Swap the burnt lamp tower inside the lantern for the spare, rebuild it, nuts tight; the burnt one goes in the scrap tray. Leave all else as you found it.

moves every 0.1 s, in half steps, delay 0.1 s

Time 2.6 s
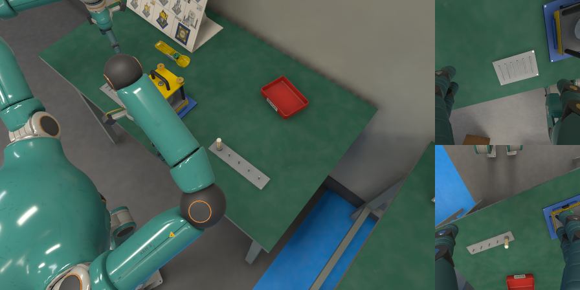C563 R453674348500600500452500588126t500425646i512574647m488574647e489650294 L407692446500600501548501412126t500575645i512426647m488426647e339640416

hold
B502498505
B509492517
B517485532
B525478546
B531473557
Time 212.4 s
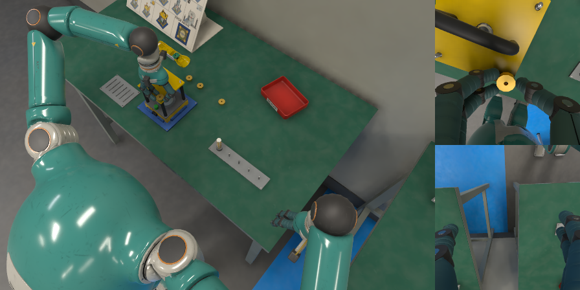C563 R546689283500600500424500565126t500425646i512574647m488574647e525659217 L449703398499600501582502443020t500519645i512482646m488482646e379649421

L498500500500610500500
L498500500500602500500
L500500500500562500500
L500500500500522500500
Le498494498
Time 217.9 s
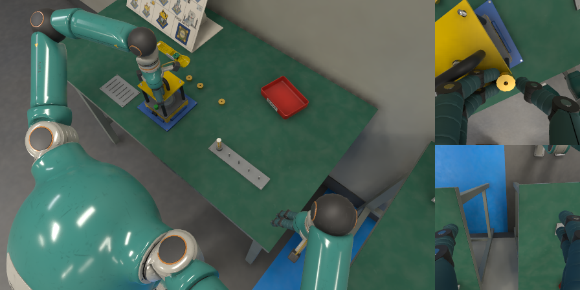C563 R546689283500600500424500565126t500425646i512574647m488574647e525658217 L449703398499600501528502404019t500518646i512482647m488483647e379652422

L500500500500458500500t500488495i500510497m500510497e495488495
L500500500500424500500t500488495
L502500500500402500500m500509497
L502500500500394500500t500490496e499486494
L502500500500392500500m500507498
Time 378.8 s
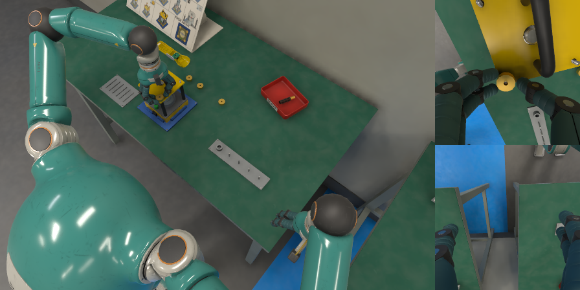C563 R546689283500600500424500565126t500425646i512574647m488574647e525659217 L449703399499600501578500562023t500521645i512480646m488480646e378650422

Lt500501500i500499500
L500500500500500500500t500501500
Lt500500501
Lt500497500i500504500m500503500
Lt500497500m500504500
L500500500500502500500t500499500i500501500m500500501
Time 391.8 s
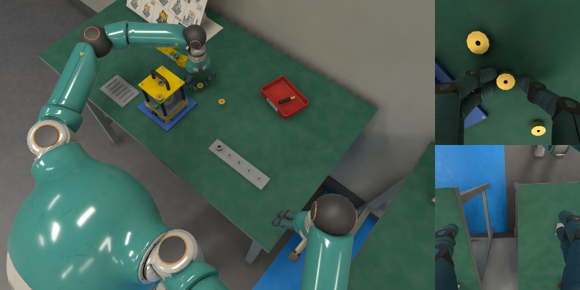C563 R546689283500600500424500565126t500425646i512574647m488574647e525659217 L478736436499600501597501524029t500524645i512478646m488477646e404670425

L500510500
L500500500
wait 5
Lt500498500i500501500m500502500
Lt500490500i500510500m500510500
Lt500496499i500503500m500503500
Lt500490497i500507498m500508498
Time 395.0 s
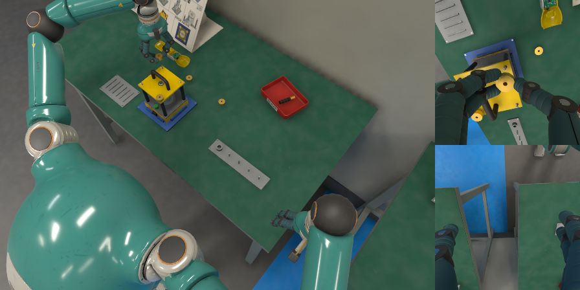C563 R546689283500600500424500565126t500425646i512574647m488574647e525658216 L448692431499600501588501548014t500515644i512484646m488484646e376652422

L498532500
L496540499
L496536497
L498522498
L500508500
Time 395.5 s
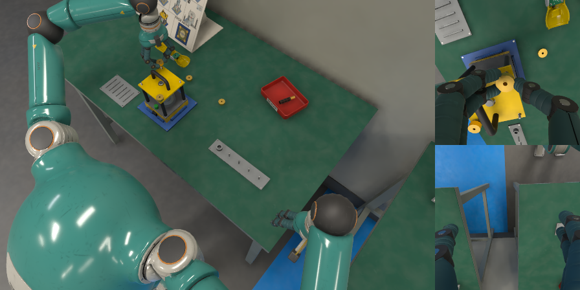C563 R546689283500600500424500565126t500425646i512574647m488574647e525658216 L447700431499600501588501548014t500515644i512484646m488484646e374655423

hold
hold
L500500500
L500504500
L500508502
L500510502
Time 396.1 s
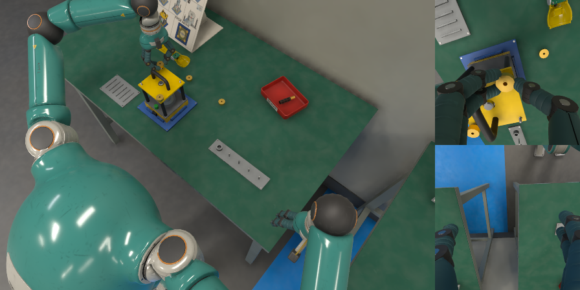C563 R546689283500600500424500565126t500425646i512574647m488574647e525658216 L447701431499600501588501548014t500515644i512484646m488484646e374655423

L500510500
L500510500
L500506500
L500502500
L500502500
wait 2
L500500500500540500500e498496498
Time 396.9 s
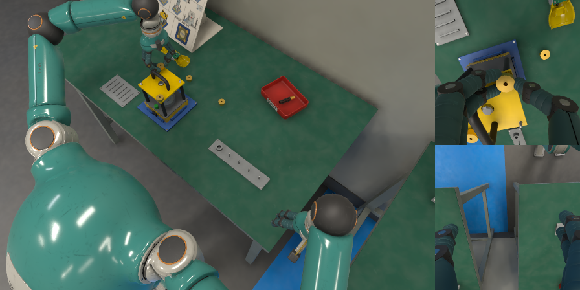C563 R546689283500600500424500565126t500425646i512574647m488574647e525658216 L447703431499600500588501548014t500515644i512484645m488485645e374656423

L500500498502582500500
L500500498502600498500
L500500498500606498500
L498500498500610500500
L498502498500610500500e500500500
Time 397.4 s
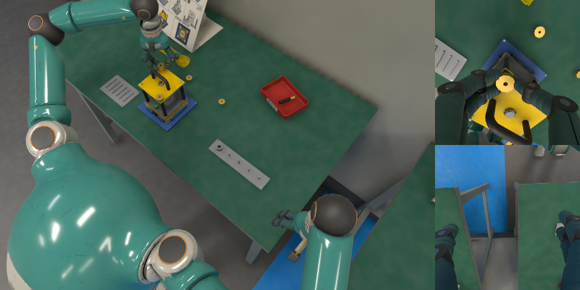C563 R546689283500600500424500565126t500425646i512574647m488574647e525659217 L447703431499600501592502460014t500516644i512484646m488485645e374658424

L498500500500610500500
L498500500502612500500
L498502500502610500500
L498500500500602500500
L500500500500564500500
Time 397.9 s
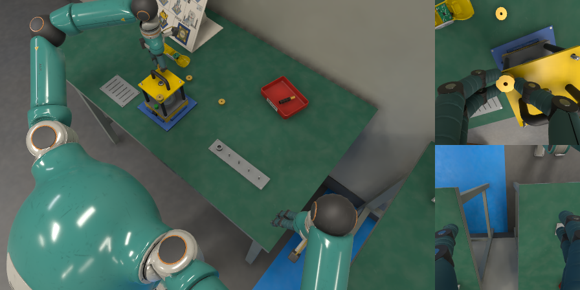C563 R546689283500600500424500565126t500425646i512574647m488574647e525659217 L446703430499600502523503403014t500516644i512484646m488485645e374660425

L500500500500522500500
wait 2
Lt500491497i500507498m500506498
Lt500497499i500502499m500502499
Lt500501500i500499500m500499500
L502502500498492500500t500502500i500498500m500498500
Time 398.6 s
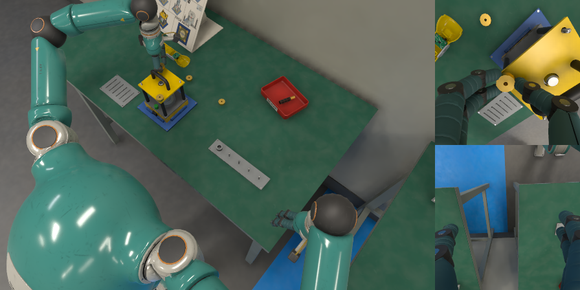C563 R546689283500600500424500565126t500425646i512574647m488574647e525659217 L446703430499600502505502400016t500517645i512483646m488484646e374660425

L502502500498458500500e498492498
L502502500500424500500i500499500m500499500
L502500500500402500500
L502500502500394500500
L502500502500390500500e501490496
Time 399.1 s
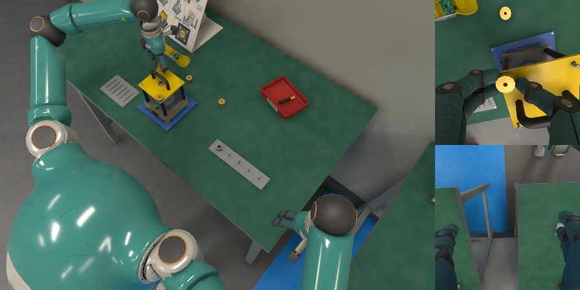C563 R546690283500600500424500565126t500425646i512574647m488574647e525658216 L447703431499600502575502434019t500518645i512482646m488482646e374659424

L502500502500390500500
L500498502500390500500
L500500502498390500500
L500500502498390500500e497488495
L500500502500396500500
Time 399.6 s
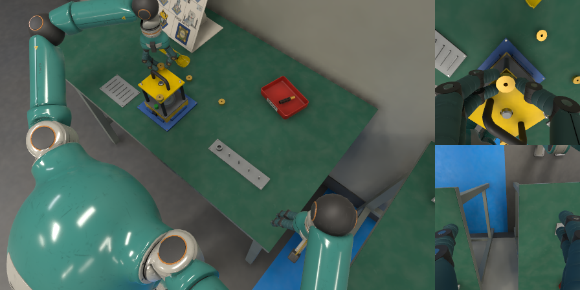C563 R546689283500600500424500565126t500425646i512574647m488574647e525659217 L447703431499600500598501521019t500518645i512482646m488482646e374656423

L500500500500436500500
L500500500500478500500
L500500500
hold
Lt500502501i500502501m500502501
Lt500491497i500507498m500507498
L500498500t500480491i500515494m500515494
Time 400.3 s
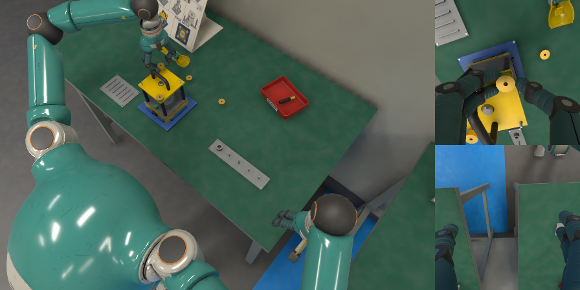C563 R546689283500600500424500565126t500425646i512574647m488574647e525659217 L447703431499600501588501548017t500517645i512483646m488483646e373655423

Lt500472485i500522490m500521490
L500498500500508500500t500475487i500519492m500519492
L500498500500542500500t500476488i500519492
L500498498500576500500t500477489
L500498498502596500500t500478489m500516493
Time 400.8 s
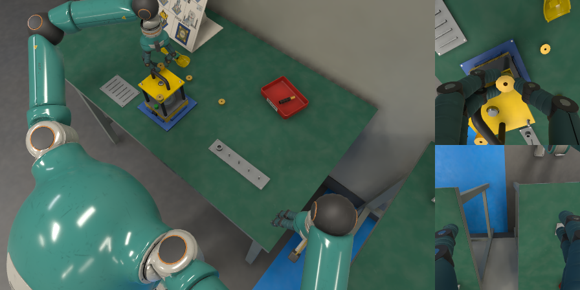C563 R546689283500600500424500565126t500425646i512574647m488574647e525659217 L447703431499600501599501510013t500515644i512484646m488486645e374657424

L500498498502606500500t500479490i500518493m500515494e500500500
L498498500500610500500t500480491m500514494
L498498500500610500500t500481491i500517493
L498498500500608498500m500513495
L498498500500610500500t500482492i500516494
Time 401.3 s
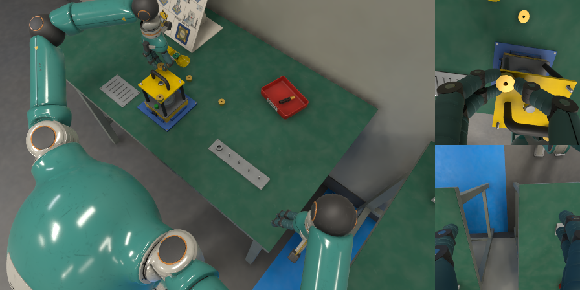C563 R546689283500600500424500565126t500425646i512574647m488574647e525659217 L447703431499600502568502427014t500515644i512483646m488485645e374658424

L500498500500610500500e500500500
L500498500500602500500t500483492m500512495
L500498500500564500500
L500498500500524500500
hold
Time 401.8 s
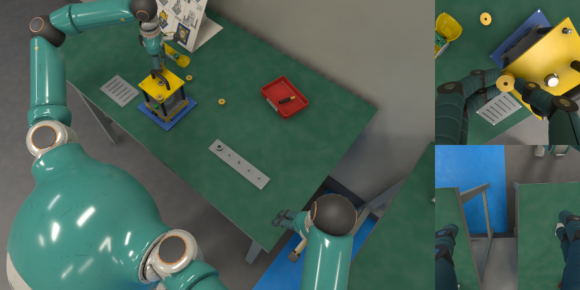C563 R546689283500600500424500565126t500425646i512574647m488574647e525659217 L446703430499600502504502400014t500516644i512483646m488485645e373659424

hold
Lt500488495i500511496m500509497
L502498500500492500500t500496499i500504499m500503499
L502498500500458500500t500501500i500499500m500499500
L502498500500424500500t500502500i500498500m500498500
L504500501500402500500
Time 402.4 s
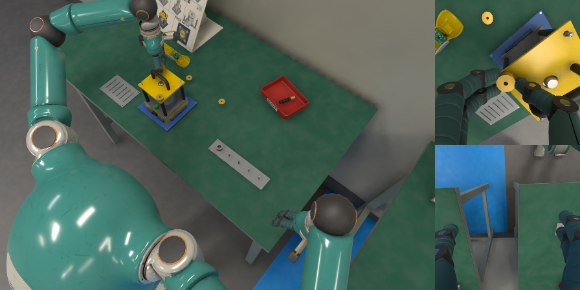C563 R546689283500600500424500565126t500425646i512574647m488574647e525659217 L446703431499600502534502406018t500518645i512482646m488483646e374659424

L504500501500392500500e503488496
L502500500500390500500
L500500502500392500500
L500502502498390500500
L500500502498388500500m500502499
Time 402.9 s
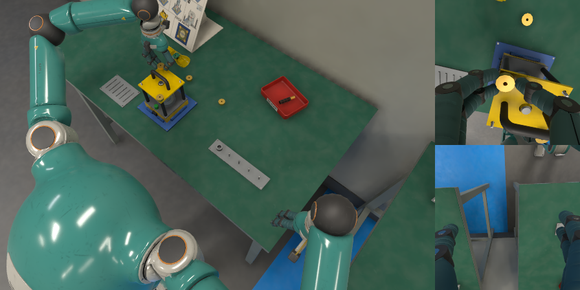C563 R546689283500600500424500565126t500425646i512574647m488574647e525659217 L447703431499600501598501480020t500518644i512481646m488482646e374657424

L500500502500390500500e499488496
L500500502500398500500
L500500500500436500500m500501500
Lm500501500
hold
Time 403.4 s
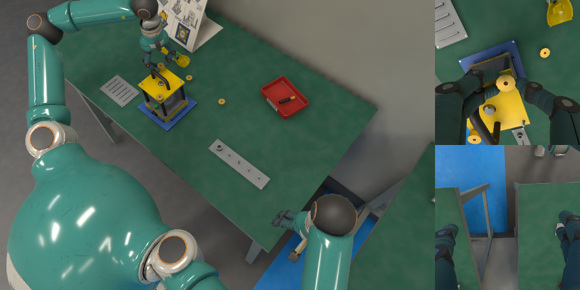C563 R546689283500600500424500565126t500425646i512574647m488574647e525659217 L447703431499600501588500548019t500519644i512481646m488483646e373656423

L500500500500500500500
hold
Lt500502501i500503501m500498501
L500500502t500491497i500507498m500506498
Lt500480491i500516494m500515494
L500500502500502500500t500472485i500522490m500523490
L500498500500508500500t500475487i500520491m500520491
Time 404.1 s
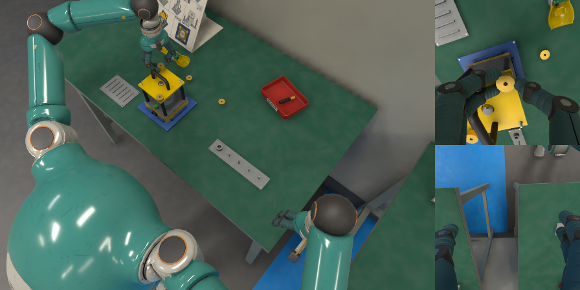C563 R546689283500600500424500565126t500425646i512574647m488574647e525659217 L447703431499600501588501547013t500515643i512485645m488484645e374656423

L500498500500540500500m500520492
L500498498500578500500t500477489i500518492m500519493
L498498498500598500500t500478489m500518493e500500500
L498498498500606500500t500479490i500517493m500517493
L498498498502610498500t500480491i500516494m500516494
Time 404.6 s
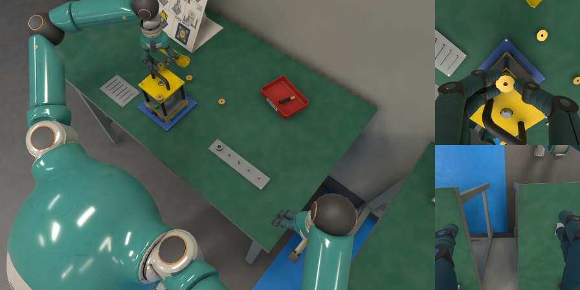C563 R546689283500600500424500565126t500425646i512574647m488574647e525658217 L447703431498600501595502470013t500515644i512485645m488485645e374657424

L498498500502612498500t500481491i500515494m500515494
L498498500500610500500
L498498500500610500500t500482492i500513495m500514495e500500500
L498498500500610500500t500483493m500513495
L498498500502600500500t500484493i500512495
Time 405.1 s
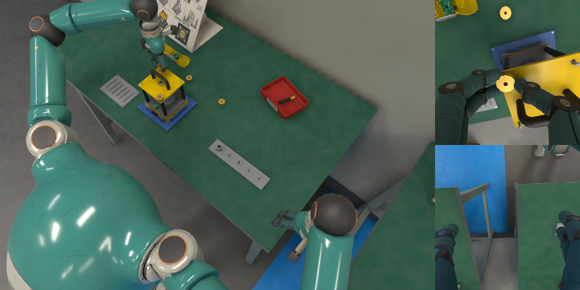C563 R546689283500600500424500565126t500425646i512574647m488574647e525659217 L446703431499600502532502405013t500516644i512485646m488485646e373659424

L500498500500564500500m500512495
Lt500485494i500511496m500511496
Lt500486494
Li500510496
Lt500489496i500508497m500508497
Lt500496499i500503499m500503499
L500498500500494500500t500501500i500499500m500499500
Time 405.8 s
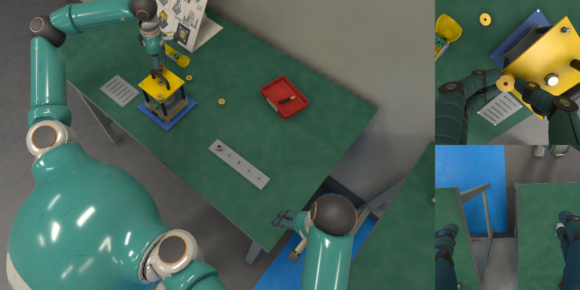C563 R546689283500600500424500565126t500425646i512574647m488574647e525659217 L446703431499600502505502400014t500516644i512485646m488485646e373659425

L502500500500460500500t500502500i500498500m500498500
L502500500500422500500i500498500
L502500500500402500500e501488496
L502500500500394500500
L502500500500390500500
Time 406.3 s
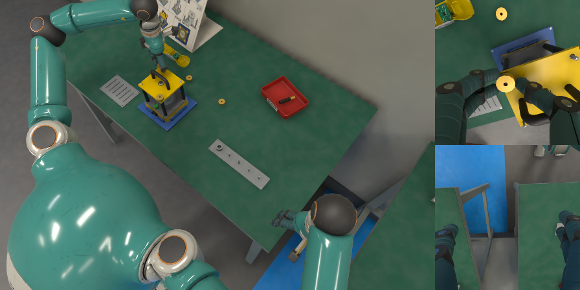C563 R546690283500600500424500565126t500425646i512574647m488574647e525659217 L447703431499600502560502420019t500519645i512482646m488482646e374658424

L500500502500390500500
L500500502500390500500
L500500502498388500500e499488496
L500500502498390500500
L500500502500398500500
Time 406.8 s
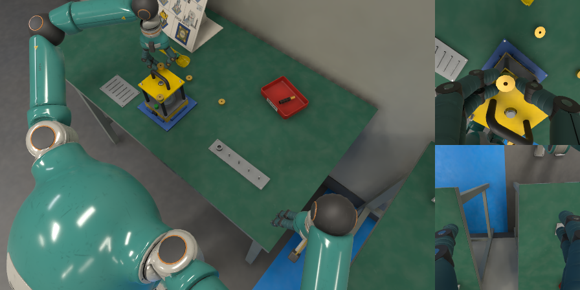C563 R546689283500600500424500565126t500425646i512574647m488574647e525659217 L447703431499600501599501511020t500519645i512482646m488482646e374656423

L500500500500436500500
L500500500
hold
hold
Lt500497499i500503499m500502499
Lt500487495i500510497m500509497
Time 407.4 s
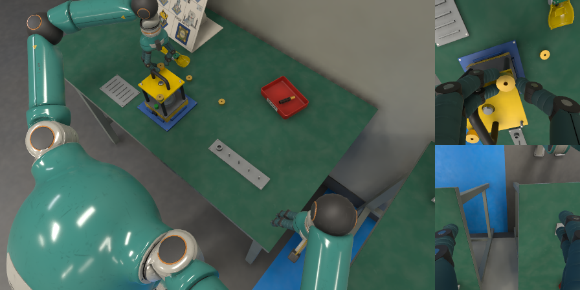C563 R546689283500600500424500565126t500425646i512574647m488574647e525659217 L447703431499600501588500548018t500518644i512482646m488483645e373656423

Lt500486495i500511497m500510497
L500500500500508500500t500487495i500511496m500510497
L500498500500542500500t500485494i500513496m500511497
L500500498500576500500t500484493i500514495m500512496
L500500498502596500500t500485493i500512495m500511496e502500500
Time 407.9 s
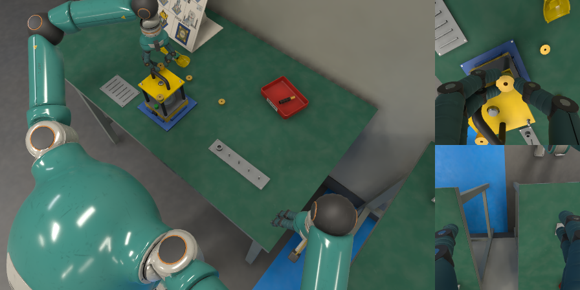C563 R546689283500600500424500565126t500425646i512574647m488574647e525659217 L447703431499600501599501510014t500516644i512485646m488485645e374657424

L500498498502606500500t500486494i500511496m500510496
L500498498500610500500t500487494i500510496m500509496
L498500498500610500500t500486494i500511496m500510496
L498500498500610500500t500484493i500512495m500511496e498506502
L498498500500610500500m500512496
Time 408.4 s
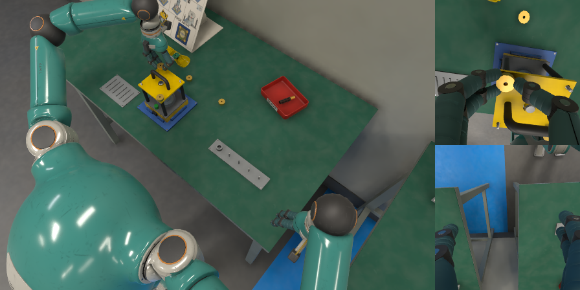C563 R546689283500600500424500565126t500425646i512574647m488574647e525659217 L447703431498600502568502426014t500516644i512484646m488485645e374658424

L498498500500610500500m500511496
L498500500500602498500e496506501
L498500500500564500500t500485493
hold
L500500500500504500500
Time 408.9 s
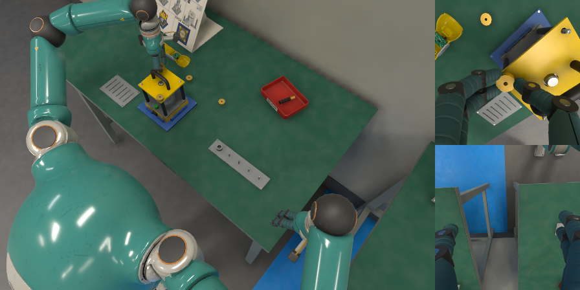C563 R546689283500600500424500565126t500425646i512574647m488574647e525659217 L446703431499600502505502400013t500516644i512485646m488485645e373659425

hold
hold
Lt500489495i500508497m500508497
L500498500500492500500t500496499i500503499m500503499
L502498500500460500500t500501500i500499500m500499500
L502500500500424500500t500502500i500498500m500498500
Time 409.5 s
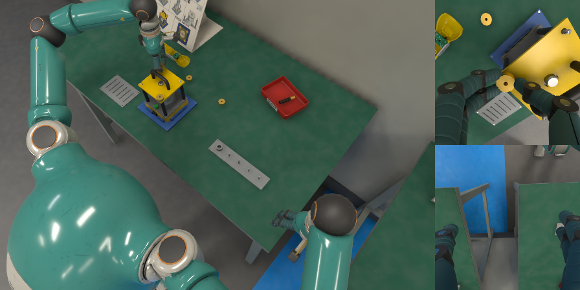C563 R546689283500600500424500565126t500425646i512574647m488574647e525659217 L446703431499600502517502401016t500517645i512484646m488484646e373659424

L502500500500400500500e501488496
L502500502498392500500
L502498502498392500500
L502500502500390500500
L500500500500390500500
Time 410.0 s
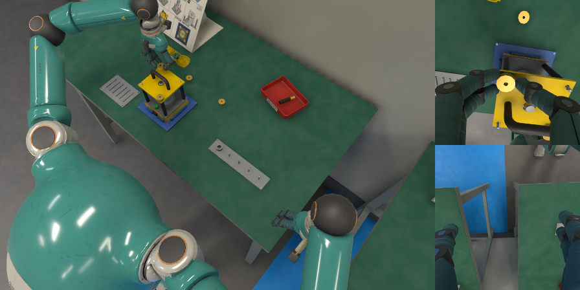C563 R546689283500600500424500565126t500425646i512574647m488574647e525659217 L447703431499600501592502460019t500518644i512482646m488482646e374658424

L500500500500390500500e499488496
L500500502500390500500
L500500502500398500500
L500500502498436500500
hold
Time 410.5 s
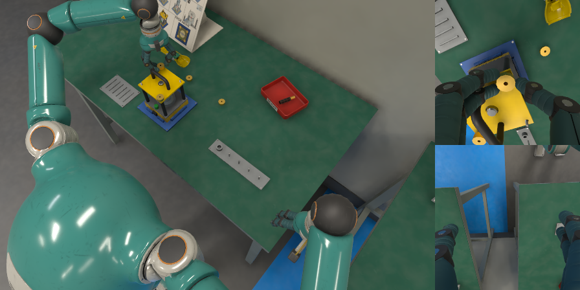C563 R546689283500600500424500565126t500425646i512574647m488574647e525659217 L447703432499600500588501548019t500519644i512482646m488482646e373656423

L500500500500496500500
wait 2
Lt500502501i500502501m500498501
Lt500492497i500507498m500506498
L500500500500502500500t500480492i500515495m500515495
L500500500500508500500t500476488i500519492m500519492
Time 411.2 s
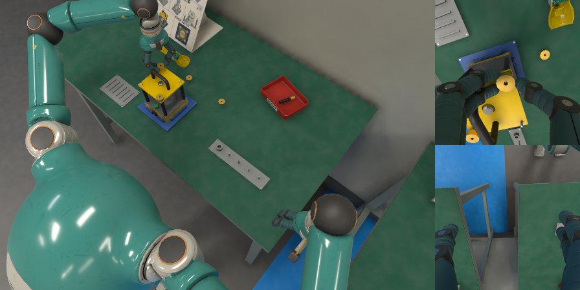C563 R546689283500600500424500565126t500425646i512574647m488574647e525659217 L447703431499600501588501547016t500517644i512484646m488484645e373656423

L500500500500540500500t500478489m500517493
L500500498500576500500t500480490i500517493m500516494
L500500498502598500500t500483493i500515494m500512496e502500500
L500498498502608500500t500484493
L500498500500610500500t500483493
